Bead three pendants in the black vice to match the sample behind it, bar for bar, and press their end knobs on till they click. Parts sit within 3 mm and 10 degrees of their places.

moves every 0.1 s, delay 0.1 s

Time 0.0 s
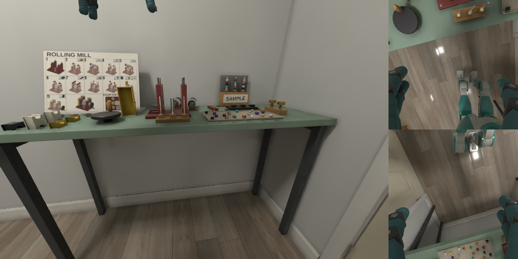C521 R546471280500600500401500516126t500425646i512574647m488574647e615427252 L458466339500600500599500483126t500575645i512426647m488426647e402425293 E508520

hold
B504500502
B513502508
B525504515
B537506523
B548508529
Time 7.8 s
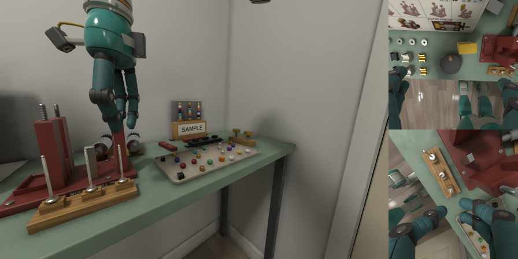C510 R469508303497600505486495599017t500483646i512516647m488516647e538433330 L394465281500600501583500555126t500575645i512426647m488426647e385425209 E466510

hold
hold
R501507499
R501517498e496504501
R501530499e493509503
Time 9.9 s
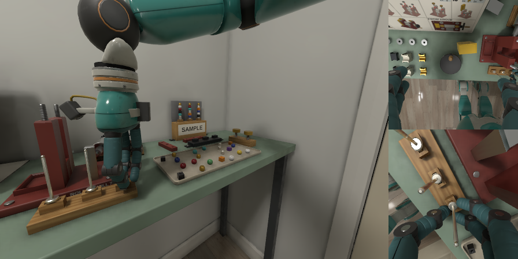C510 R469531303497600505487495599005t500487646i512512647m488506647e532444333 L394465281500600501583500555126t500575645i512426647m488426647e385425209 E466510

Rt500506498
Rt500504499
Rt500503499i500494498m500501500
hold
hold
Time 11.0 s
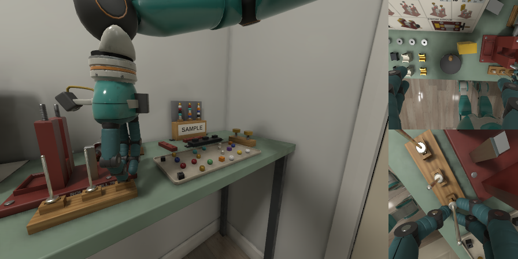C510 R469527303496600506486494599004t500488645i512512648m488506645e533441333 L394465281500600501583500555126t500575645i512426647m488426647e385425209 E466510

hold
hold
R507492511e513494500
R515485523500501500500e528493502
R522486534e540497504
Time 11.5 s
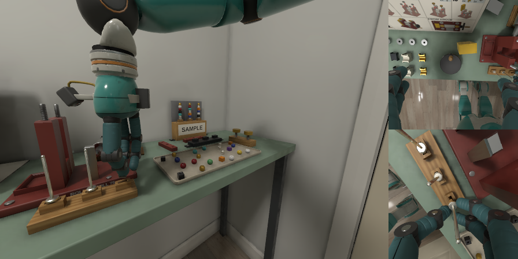C510 R471524306497600506486494599004t500488645i512512648m488506645e539439333 L394465281500600501583500555126t500575645i512426647m488426647e385425209 E466510

R527490541500501500500e544500503
R529494545500502500500e545502501
R528495546e542504499
R528496546500501500500e538505497
R528497545e534505496
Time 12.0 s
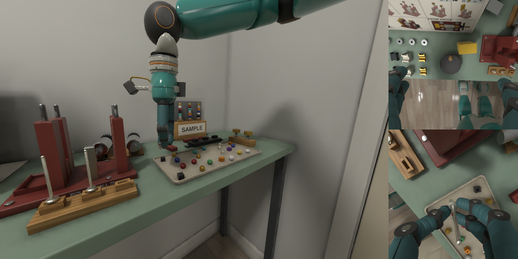C510 R487520332496600505489494599004t500488645i512512648m488506645e562441333 L394466281500600501583500555126t500575645i512426647m488426647e385425209 E466510

R529498545501501500500e530505495
R528499545501501500500e526505495
R529499546500502500500e522505495
R528499546
R528501546501501501500
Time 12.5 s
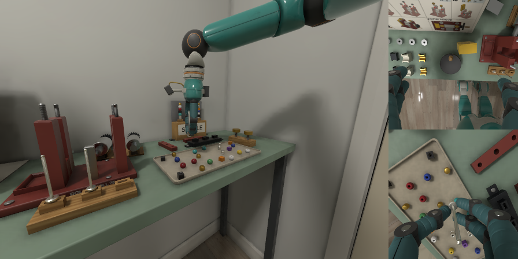C510 R501518354496600505492494599004t500488645i512512648m488506645e575444330 L394465281500600501583500555126t500575645i512426647m488426647e385425209 E466510

R528502545501501501500
R529502546
R529503545500501500500
R528505545501502500500e498504502
R527507544
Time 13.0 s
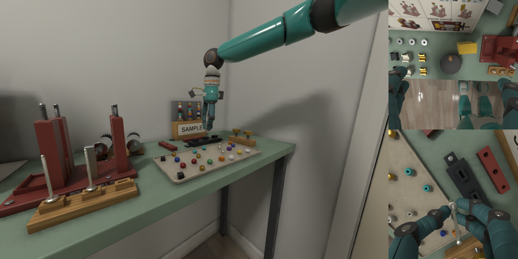C510 R517520379494600505494494600004t500488645i512512648m488506645e578448330 L394465281500600501583500555126t500575645i512426647m488426647e385425209 E466510

R523509538501501500500
R519512529
R510508516
R503503505
hold
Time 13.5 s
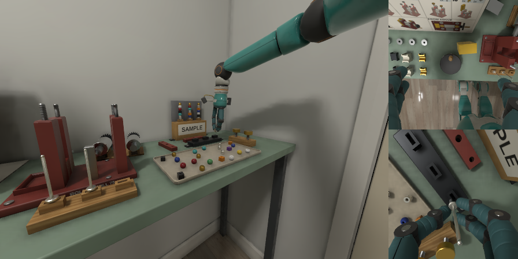C510 R526524394494600506495493600004t500488645i512512648m488506645e575451332 L394465281500600501583500555126t500575645i512426647m488426647e385425209 E466510

hold
hold
R499502500500499500500
R498504500
R498505500500498500500
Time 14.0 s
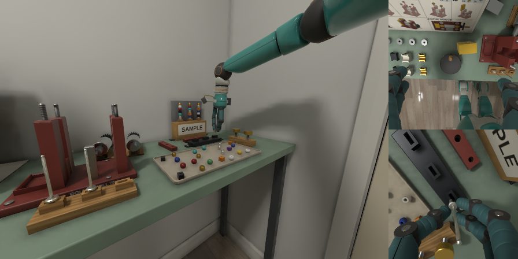C510 R526525394494600506494493600004t500488645i512512648m488506645e575452332 L394465281500600501583500555126t500575645i512426647m488426647e385425209 E466510

R498505500501498500500
R498506500
R499506500500499500500
R500505500
R500505500
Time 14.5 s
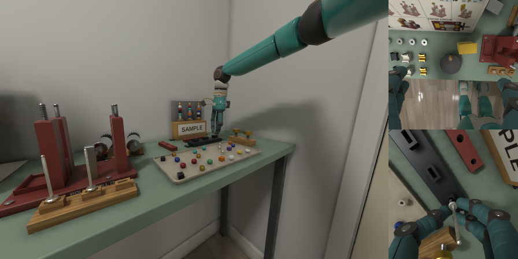C510 R525528394494600507491493599004t500488645i512512648m488506645e575453333 L394465281500600501583500555126t500575645i512426647m488426647e385425209 E466510

R500506500
R500506500
R500504500
hold
hold
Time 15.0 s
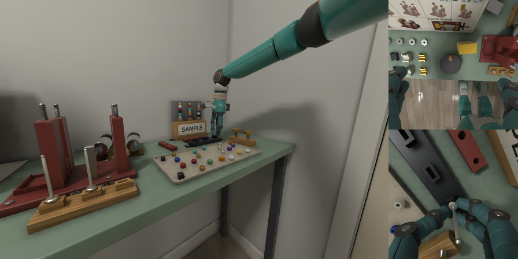C510 R525531394494600507491493599004t500488645i512512648m488506645e574454333 L394465281500600501583500555126t500575645i512426647m488426647e385425209 E466510

Rt500503499
Rt500501500i500497499
Rt500499500i500501500
Rt500498500i500502500m500502500
Rt500497500i500503500m500504500
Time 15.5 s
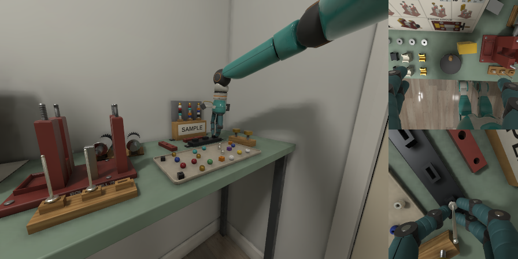C510 R525531394494600507491493599006t500487646i512513648m488506645e574454333 L394465281500600501583500555126t500575645i512426647m488426647e385425209 E466510

Rt500496500i500504500m500505500
Rt500496500m500507501
Ri500502499m500506501
Rm500505501
Ri500500499
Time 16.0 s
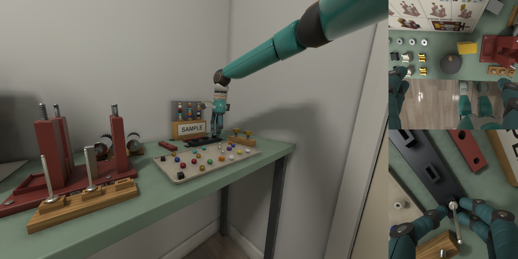C510 R525531394494600507491493599016t500483646i512517647m488514646e574454333 L394465281500600501583500555126t500575645i512426647m488426647e385425209 E466510

hold
hold
Rm500501500
R500494500
R500485500
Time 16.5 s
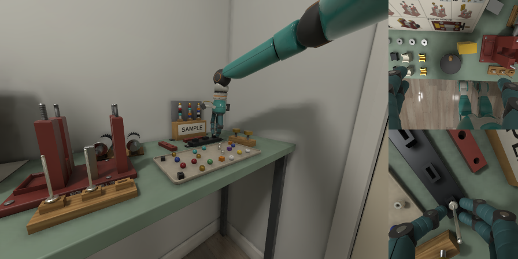C510 R525530394494600507491493599017t500482646i512517647m488516646e574453333 L394465281500600501583500555126t500575645i512426647m488426647e385425209 E466510

R500474500
R500466500e501486496
R500461500
R500460500
R495460493
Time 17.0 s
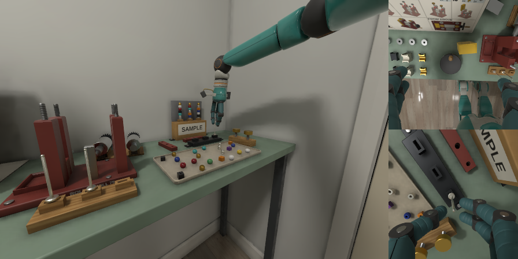C510 R525513394494600507491493599017t500482646i512517647m488516646e575447331 L394465281500600501583500555126t500575645i512426647m488426647e385425209 E466510

R488460483
R481464472
R475472463499499499500e502485494
R472480458
R470486457
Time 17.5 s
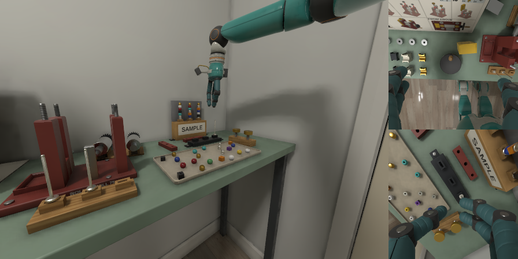C510 R516495381495600507490493599017t500482646i512517647m488516646e577440328 L394465281500600501583500555126t500575645i512426647m488426647e385425209 E466510

R470490457
R470491456
R470493455499499500500e490490499
R469496455e486488500
R469498454
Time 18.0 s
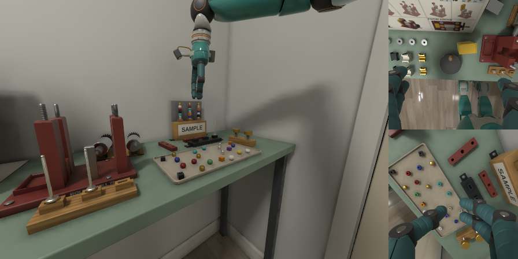C510 R500490356495600506490493599017t500482646i512517647m488516646e573435328 L394465281500600500583500555126t500575645i512426647m488426647e385425209 E466510

R469499455
R469501455499499500500
R469502455e472490501
R470504455e469488499
R470506456e468490499
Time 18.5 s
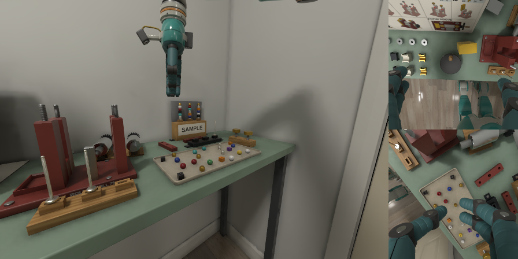C510 R483491331496600506489493599017t500482646i512517647m488516646e559430328 L394466281500600500583500555126t500575645i512426647m488426647e385425209 E466510

R470508456499499500500e463491498
R470510456499499499500
R470514457
R471519458
R475526464
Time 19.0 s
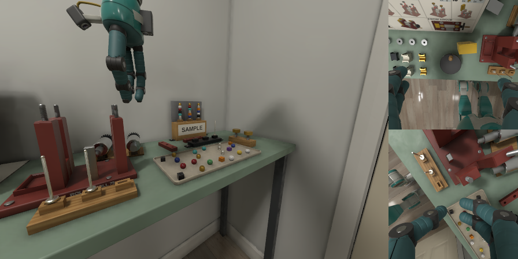C510 R465498305497600506488494599017t500482646i512517647m488516646e537427327 L394465281500600501583500555126t500575645i512426647m488426647e385425209 E466510

R481534471500499500500e466507496
R488531482e476507497
R495518493
R500508499
hold
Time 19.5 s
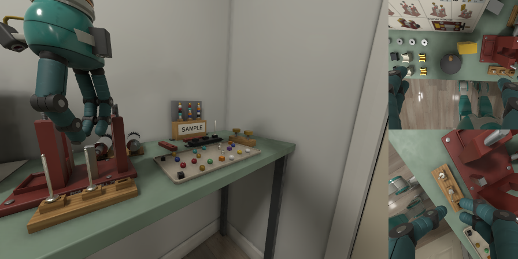C510 R459510297497600506487494599017t500482646i512517647m488516646e526430326 L394465281500600501583500555126t500575645i512426647m488426647e385425209 E466510

hold
hold
R500507501499500500500
R500517501
R500528501
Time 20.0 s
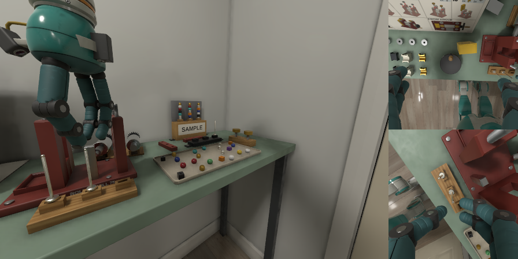C510 R459512297497600505487495599017t500482646i512517647m488516646e525432327 L394465281500600501583500555126t500575645i512426647m488426647e385425209 E466510

R500536500
R500539500e489517504
R500536500e489514502
R500522500e494510502
hold
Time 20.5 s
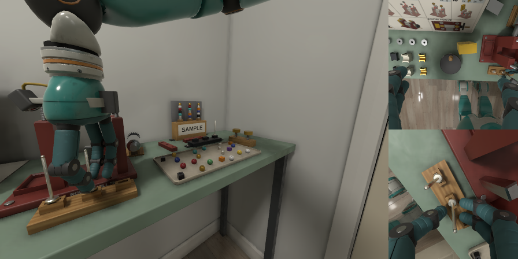C510 R459532297497600505487495599017t500482646i512517647m488516646e520441328 L394465281500600501583500555126t500575645i512426647m488426647e385425209 E466510

hold
hold
R500500499t500505500i500496500m500496500
R500500499501499501500t500506500i500495500
Rt500506500i500495500m500496500
Rt500506500i500495500m500495500
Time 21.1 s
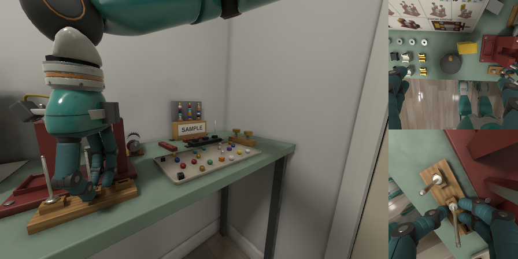C510 R459532297496600505486494599009t500487646i512514647m488513646e520440328 L394465281500600501583500555126t500575645i512426647m488426647e385425209 E466510

Rt500501500i500499500
Rt500500499m500495500
Rm500495500
Rm500495500
Rt500503499i500497499m500500499
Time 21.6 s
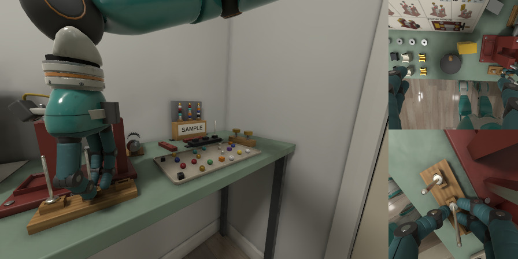C510 R459531297496600505486494599006t500487646i512513647m488507647e520440328 L394465281500600501583500555126t500575645i512426647m488426647e385425209 E466510

Rt500506498i500495498m500499499
Rm500500499
Rt500504499
Ri500496499
R500498500
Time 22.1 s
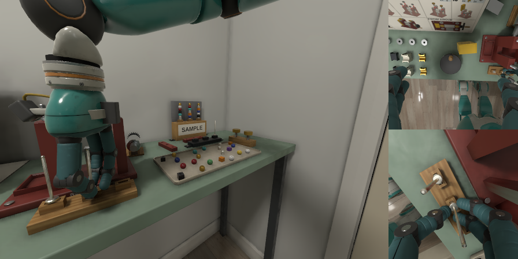C510 R459531297496600505486494599004t500489645i512513647m488507646e520440328 L394465281500600501583500555126t500575645i512426647m488426647e385425209 E466510

R500495500
R500489500t500503499
R500486500
R500490500
hold
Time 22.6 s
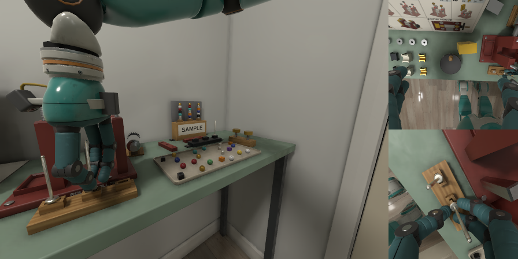C510 R459527297496600505486494599004t500489645i512513647m488506646e522438328 L394465281500600501583500555126t500575645i512426647m488426647e385425209 E466510

hold
hold
R500486500
R500471500
R500459500
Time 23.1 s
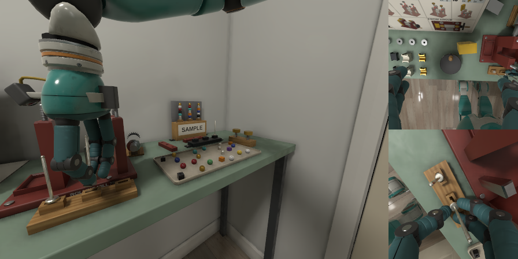C510 R459520297496600506486494599004t500489645i512513647m488506646e524435328 L394465281500600501583500555126t500575645i512426647m488426647e385425209 E466510

R501454501e514477493
R506453510e521479495
R512457521501500500500e529484499
R519465532e536491503
R524475539501500500500
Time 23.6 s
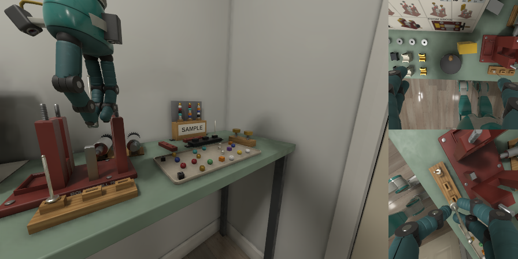C510 R463499303495600506486493599004t500489645i512513647m488506646e537426326 L394465281500600501583500555126t500575645i512426647m488426647e385425209 E466510

R527483543501501501500
R527487545502501501500
R527490545
R528494545501500500500e533507501
R528496546502500500500e531506499
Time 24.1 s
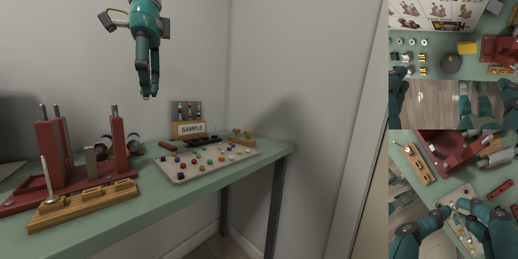C510 R479490329494599508487491599004t500489645i512513647m488506646e558430329 L394465281500600501583500555126t500575645i512426647m488426647e385425209 E466510

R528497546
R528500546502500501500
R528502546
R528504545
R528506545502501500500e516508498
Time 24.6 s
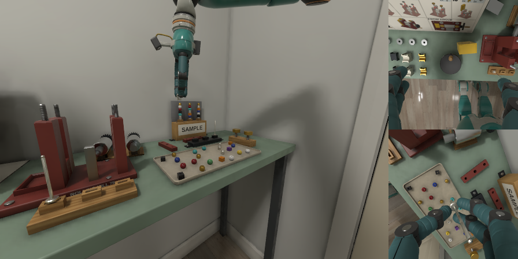C510 R493490352493599510487489599004t500489645i512513647m488506646e572436328 L394465281500600501583500555126t500575645i512426647m488426647e385425209 E466510

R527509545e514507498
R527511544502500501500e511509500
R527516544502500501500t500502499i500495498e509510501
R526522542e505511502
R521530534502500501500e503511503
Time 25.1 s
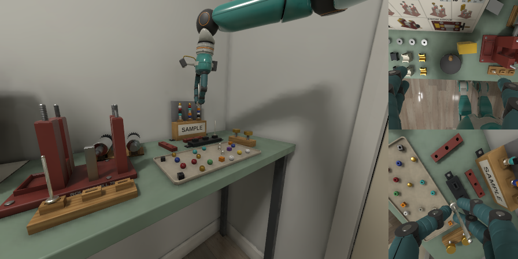C510 R508497377492599513488486598004t500489645i512513647m488506646e577441328 L394465281500600501583500555126t500575645i512426647m488426647e385425209 E466510

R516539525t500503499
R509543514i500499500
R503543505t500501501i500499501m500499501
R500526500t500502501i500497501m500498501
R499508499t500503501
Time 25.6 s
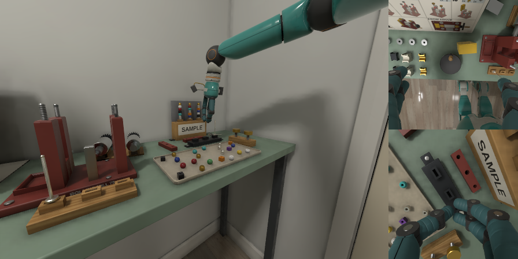C510 R514518386491599514488485598000t500492645i512509646m488506646e577447331 L394465281500600501583500555126t500575645i512426647m488426647e385425209 E466510

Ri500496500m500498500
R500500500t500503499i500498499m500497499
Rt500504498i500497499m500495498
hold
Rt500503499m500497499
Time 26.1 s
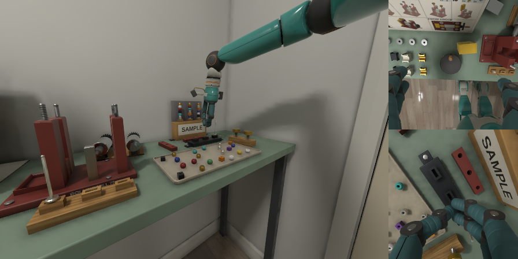C510 R514518386491599514488485598000t500495645i512505646m488504646e577447331 L394465281500600501583500555126t500575645i512426647m488426647e385425209 E466510

hold
hold
Rt500502499
Rm500498499
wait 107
R500481500t500501499i500500499m500499499
R499462498t500496500i500505500m500504500
R493455489t500490500i500510500m500510500
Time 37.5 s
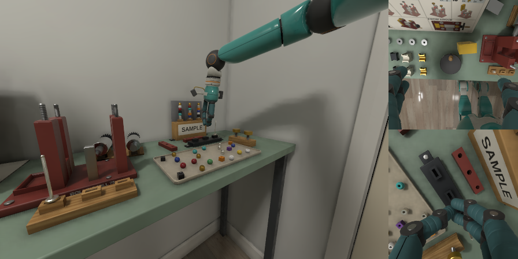C510 R514510386491599514488484598000t500494645i512506646m488505646e578445330 L394465281500600501583500555126t500575645i512426647m488426647e385425209 E466510

R486458479499500499500t500488501i500511501m500512501
R479467469e494485497
R474476463498500499500t500495500m500505500
R472483459
R471487458
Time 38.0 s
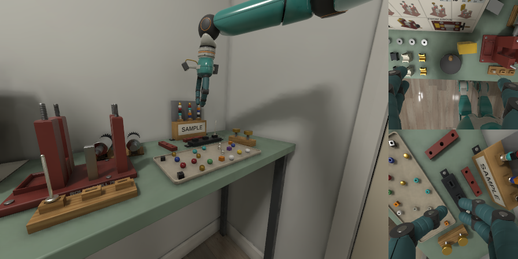C510 R504494371492599513488486598017t500483646i512516647m488516647e575438328 L394465281500600501583500555126t500575645i512426647m488426647e385425209 E466510

R471490457499500499500
R471492456498500499500e482488501
R469495455e479486500
R470497457
R470499456498499499500
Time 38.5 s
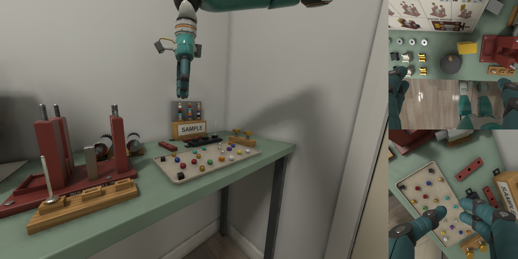C510 R486490345493599512488488598017t500482645i512517647m488516647e565433329 L394466281500600500583500555126t500575645i512426647m488426647e385425209 E466510

R470499456
R470501456
R470503456499500500500e467489497
R470505456498500500500e464489495
R471507456498500499500e462491494
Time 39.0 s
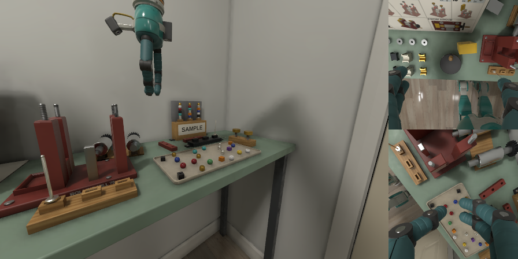C510 R471491323494599510487489599017t500482645i512517647m488516647e547427328 L394465281500600501583500555126t500575645i512426647m488426647e385425209 E466510

R471509457e460494493
R471511457499500500500e459496491
R471516458e459499490
R473521461499500500500e459503489
R478529468498500499500e463508491
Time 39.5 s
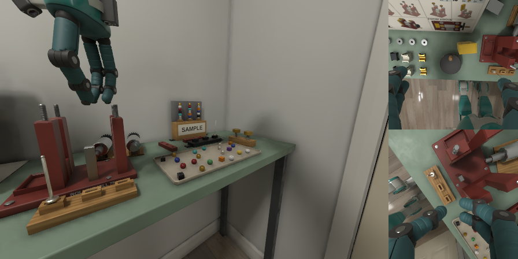C510 R456498299495600508487491599017t500482645i512517647m488516647e524426323 L394465281500600500583500555126t500575645i512426647m488426647e385425209 E466510

R484535476
R492527488
R498514496
R500505500
hold
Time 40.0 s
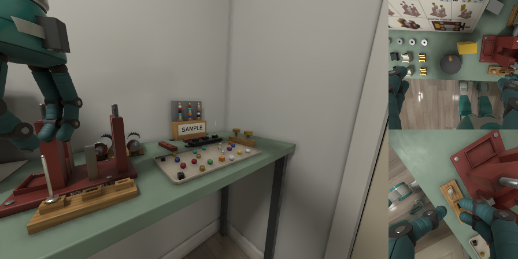C510 R450510291496600507487493599017t500482645i512517647m488516647e515430322 L394465281500600501583500555126t500575645i512426647m488426647e385425209 E466510

hold
R501508500
R501517500
R500528500500499501500
R500536500
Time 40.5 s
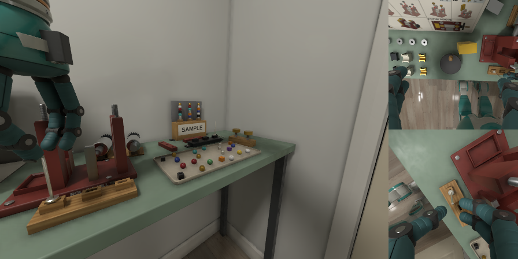C510 R450515291496600507487493599017t500482645i512517647m488516647e514434323 L394465281500600501583500555126t500575645i512426647m488426647e385425209 E466510

R500539500500500500500e489517502
R500536500
R500522500
hold
R500500500
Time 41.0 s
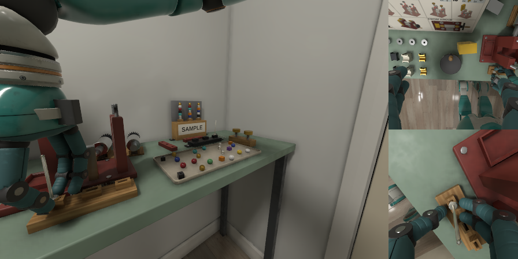C510 R450531291496600507487493599017t500482645i512517647m488516647e510441324 L394465281500600501583500555126t500575645i512426647m488426647e385425209 E466510

hold
Rt500504500i500496500m500496500
Rt500505500i500495500m500495500
R499499499i500495500
Rt500505500i500494500m500495500
Rt500502500i500499500m500495500
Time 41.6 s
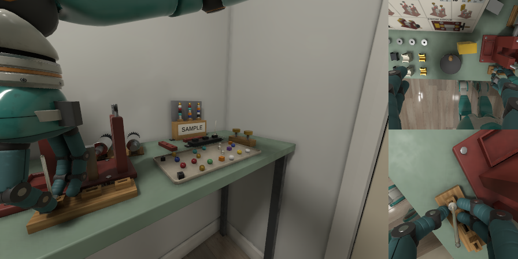C510 R450531290496600507487493599008t500487646i512513647m488511647e510441324 L394465281500600501583500555126t500575645i512426647m488426647e385425209 E466510

Rt500499500m500495500
Rt500499500m500495500
Rt500503499i500496499m500499500
Rt500507498i500494498m500498499
Rt500506498
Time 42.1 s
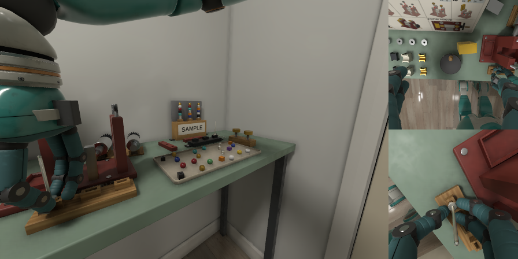C510 R450531290496600507487493599006t500487646i512512647m488506647e510441324 L394465281500600501583500555126t500575645i512426647m488426647e385425209 E466510

Ri500494498
hold
hold
R500498500
R500495500
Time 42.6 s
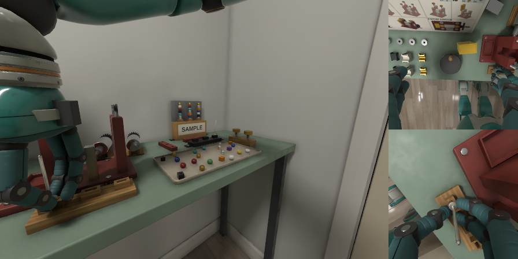C510 R450531290496600507487493599004t500488645i512512647m488506646e510440324 L394465281500600501583500555126t500575645i512426647m488426647e385425209 E466510

R500489500
R500486500
R500490500
R500496500
hold
